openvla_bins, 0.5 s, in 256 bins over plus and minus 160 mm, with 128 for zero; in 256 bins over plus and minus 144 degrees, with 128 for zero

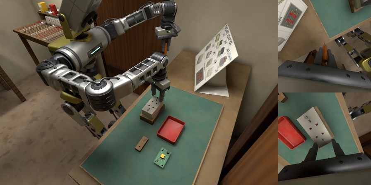R 93 19 800, 5 73 68, -60 -53 60, 46. L 148 -246 886, 5 73 69, -97 20 -14, 15. Base. Camera 668, -5 -73 -68

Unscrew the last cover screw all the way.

128 126 126 128 128 128 168 128 128 128 128 128 128 0 128 128 128
